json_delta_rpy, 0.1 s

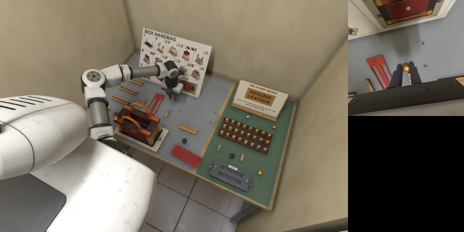R 783 68 56, 1 0 -100, 3 -100 0, 19. Base. Camera 142 -304 1007, 47 27 -84, 44 -89 -4

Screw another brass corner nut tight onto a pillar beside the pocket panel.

{"arm": {"position": {"x": -14.4, "y": 11.8, "z": 11.6}, "rotation": {"roll": -0.1, "pitch": 0.2, "yaw": 8.8}, "grip": 0.00}}
